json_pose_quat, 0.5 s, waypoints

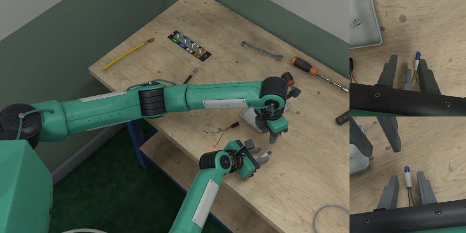R 737 303 28, 71 41 -57, 49 -87 0, 30. L 763 351 70, 3 -5 -100, 42 -90 6, 34. Camera 565 -329 1225, -7 55 -83, 100 0 -8
{"right": {"position": [0.737, 0.303, 0.028], "rotation": [0.120, -0.856, -0.226, -0.449], "gripper": 0.030}, "left": {"position": [0.763, 0.351, 0.070], "rotation": [0.028, 0.976, 0.217, 0.010], "gripper": 0.034}}

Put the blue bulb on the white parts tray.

{"right": {"position": [0.744, 0.308, 0.017], "rotation": [0.118, -0.857, -0.222, -0.450], "gripper": 0.021}, "left": {"position": [0.778, 0.334, 0.033], "rotation": [0.009, 0.965, 0.256, -0.049], "gripper": 0.028}}
